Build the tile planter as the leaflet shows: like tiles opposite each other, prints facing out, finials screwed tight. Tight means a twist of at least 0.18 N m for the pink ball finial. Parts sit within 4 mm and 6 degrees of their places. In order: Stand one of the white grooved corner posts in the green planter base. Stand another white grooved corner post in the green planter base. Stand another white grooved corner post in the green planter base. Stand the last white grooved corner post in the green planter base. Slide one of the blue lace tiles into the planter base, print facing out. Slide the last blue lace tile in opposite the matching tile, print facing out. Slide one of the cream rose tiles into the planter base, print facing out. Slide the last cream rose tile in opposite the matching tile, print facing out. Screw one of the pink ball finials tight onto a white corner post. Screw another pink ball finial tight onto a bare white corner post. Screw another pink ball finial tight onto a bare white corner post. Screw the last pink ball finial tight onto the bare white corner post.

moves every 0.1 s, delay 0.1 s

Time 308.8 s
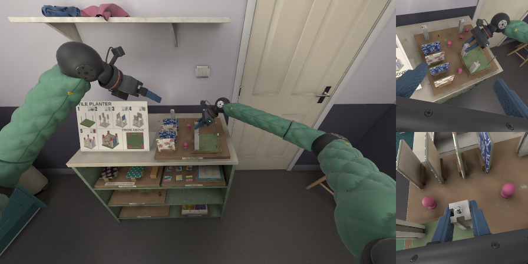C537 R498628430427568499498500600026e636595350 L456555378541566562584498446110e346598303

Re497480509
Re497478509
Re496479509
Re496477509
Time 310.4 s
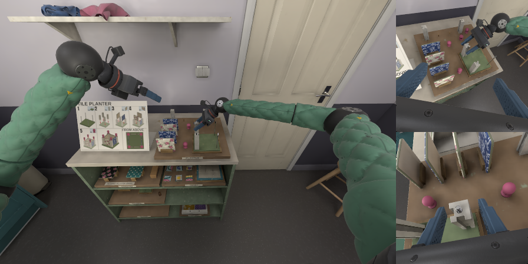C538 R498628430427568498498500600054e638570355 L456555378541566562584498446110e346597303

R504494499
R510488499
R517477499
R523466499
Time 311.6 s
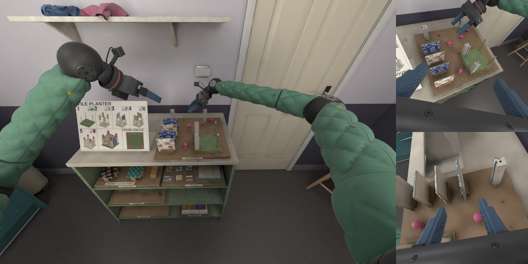C538 R485609454427568497497501600054e616564367 L456555378541566562584498446110e346598302

R465511536e436515522
R465515536e433517519
R468520532e435517515
R471524529
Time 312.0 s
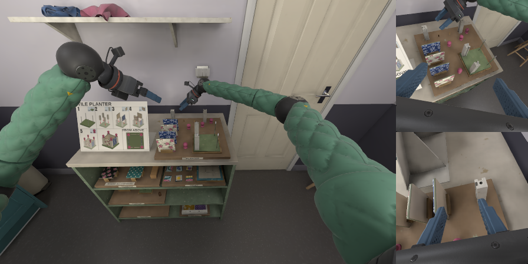C538 R470615470427568497497501600054e592568374 L456555377541566562584498446110e346597302

R478520523
R485516515
R494510507
R500503502
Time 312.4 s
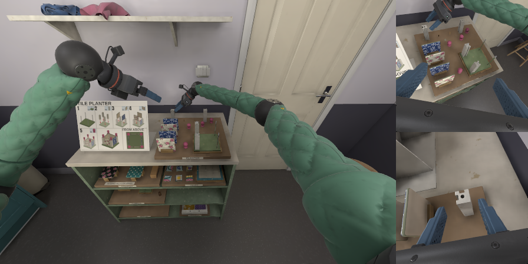C538 R462623478427568497497501600054e578572376 L457555377541566562584498446110e347597302

R502498500501500501500
R501498498
hold
R497502499
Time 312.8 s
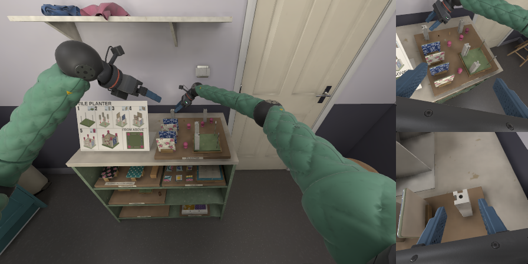C538 R462623478426568498497500600054e578573376 L456555377541566562584498446110e346597302

R492507499
R487511498
R484514499
R485513498
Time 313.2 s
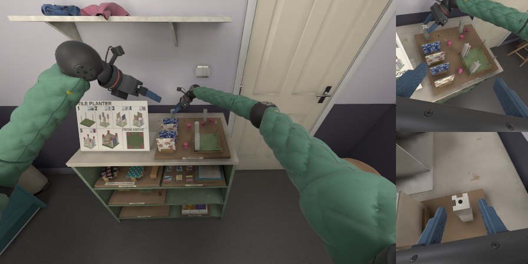C538 R457628478427568498497500600054e572576376 L456555377541566562584498446110e346597302

R489509498
R495504498
R499500498
hold
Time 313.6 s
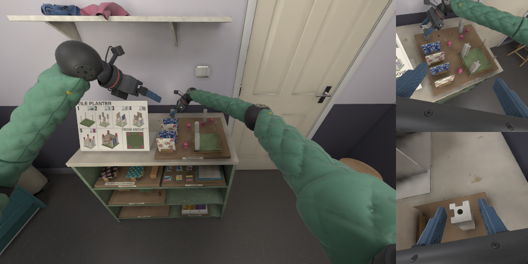C538 R453632478427568498497500600054e569578376 L457555377541566562584498446110e347597302

hold
R501498499500500500460
R501498499500500500460
R501498498500500500460
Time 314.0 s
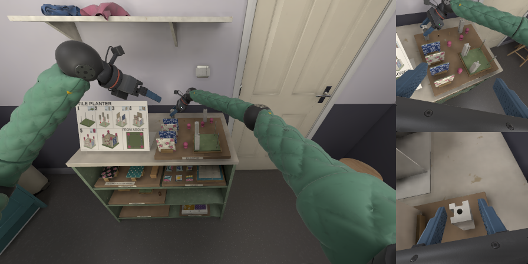C538 R453632478427568498497500600031e568578376 L457555377541566562584498446110e346597302

R502498498500500500469
hold
R502492499
R502484499
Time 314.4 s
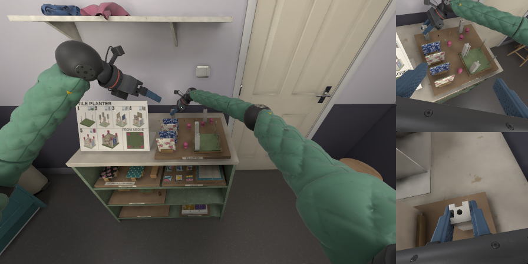C538 R453631478427568498497500600026e569577376 L457555377541566562584498446110e346597302

R503471498
R506460496
R515457490
R527461482e529482499
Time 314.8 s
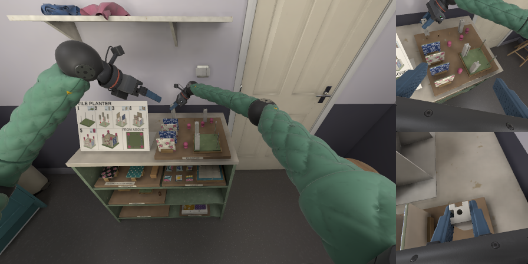C538 R456616476427568498497500600026e576570376 L457555377542566562584498446110e347597302

R535465478e538484496
R537467477500500500500e536489495
R536469476e535492493
R537470475e536492491
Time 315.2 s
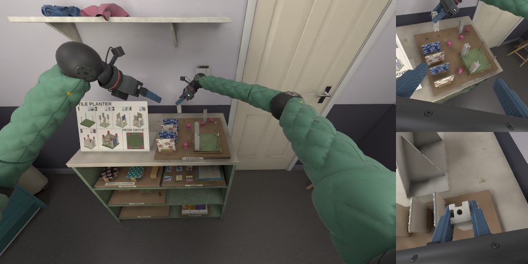C538 R471603466427568499498499600026e598562373 L456556377541566562584498446110e346598302

R539474475e536493490
R540477474e538494486
R542483472e539498484
R544485471e539498482
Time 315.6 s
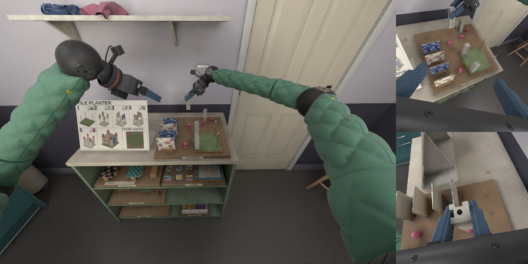C538 R491591454427568499498499600026e619555366 L456554377541566562584498446110e346597303

R544493471499500500500e537504481
R544497471e536504480
R543503471e534506479
R543506472e534507477
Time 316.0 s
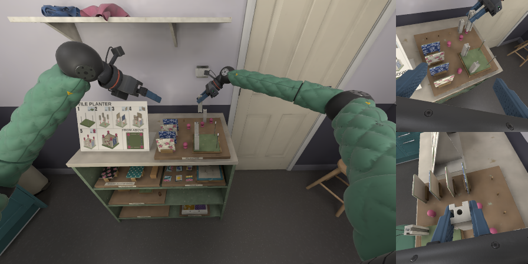C537 R510592442427568499498500600026e639556355 L456555378541566562584498446110e346597303

R540508473
R538509474
R531508478
R521505485
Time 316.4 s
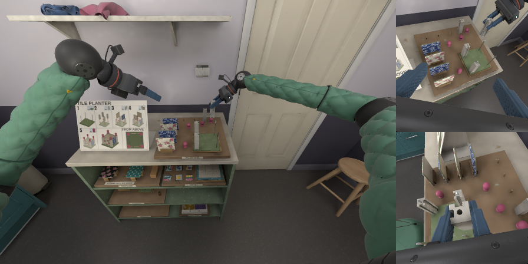C538 R524595433427568499498500600026e654557343 L456554378541566562584498446110e345597303

R510503491
R503500496
hold
R499498499
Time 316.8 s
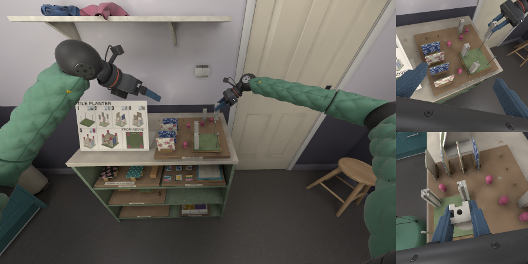C537 R527596431427568498498500600025e656558341 L456554378541566562584498446110e345597303

hold
R499499498
R498501498
R498503498
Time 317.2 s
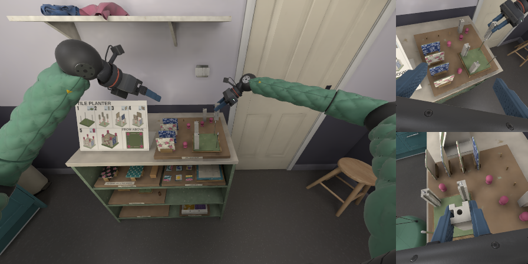C537 R527597431427568498498500600025e656558341 L456554378541566562584498446110e345597303

R498503498
R499503499
R499503499
R499503499
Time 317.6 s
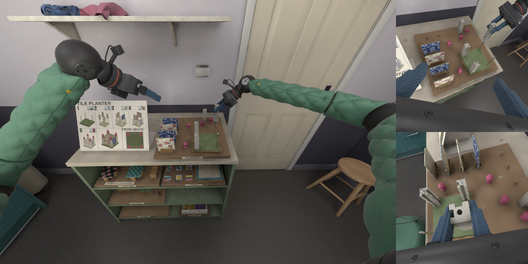C538 R527599431427568498498500600026e656559341 L456554378541566562584498446110e345597303

R499503498
R500503498
R500503499
hold
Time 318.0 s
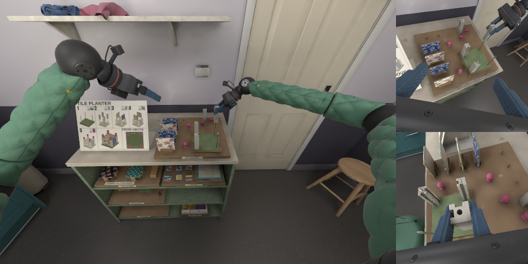C537 R527601431426568498498500600026e656560341 L456554378541566562584498446110e345597303

hold
R499500498
R499506498
R499514499e493505506
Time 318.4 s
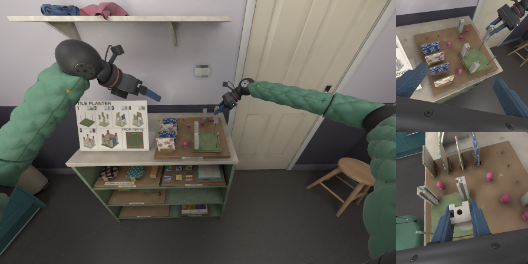C537 R527603431427568498498500600026e656561341 L456554378541566562584498446110e345597303

R499523499
R499531499
R500535499
R500533499
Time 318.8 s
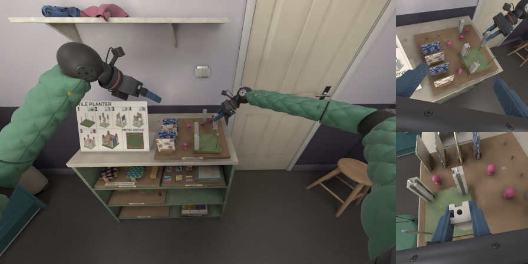C537 R527619431427568498498500600025e655566341 L456555378541566562584498446110e345598303

R500526498
R499518498
R499512498
R499508498e493504506
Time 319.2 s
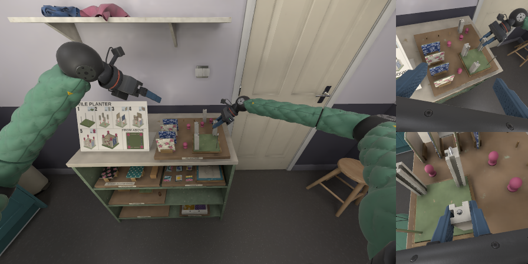C538 R527627431427568498498500600026e655571341 L456555378541566562584498446110e345598303

hold
hold
R499499499500500500529
hold
hold
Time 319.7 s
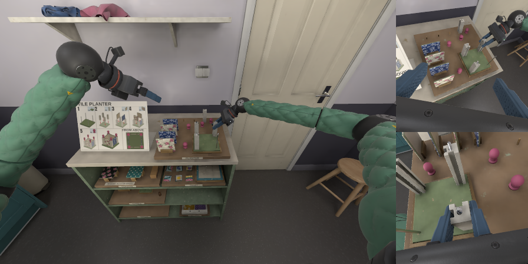C537 R527628431426568498498500600026e654570342 L456555378541566562584498446110e345598303

hold
hold
hold
R501497499
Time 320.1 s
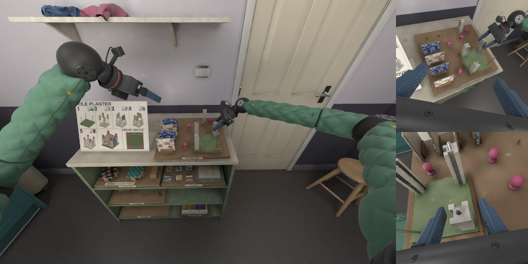C538 R527628431426568498498500600055e654570341 L456555378541566562584498446110e345598303

R507492499
R514484499
R523474499
R529466501
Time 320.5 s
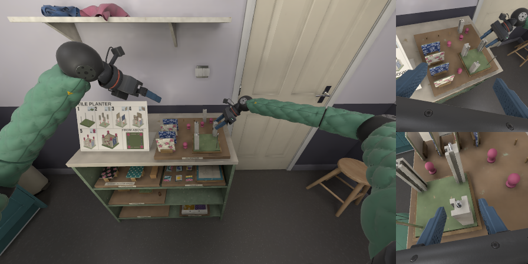C538 R535620431427568498498500600055e658568338 L456555378541566562584498446110e345598303

R521465508
R509469519500500499500
R493479534e472495528
R482491545500500499500e460500537
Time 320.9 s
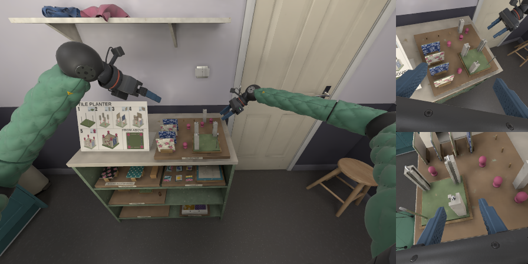C537 R537610441427568498498500600055e655564341 L456555378541566562584498446110e345598303

R478499548500500498500e453503540
R479502548e449505540
R480507547501500499500e447508537
R481513545501500499500
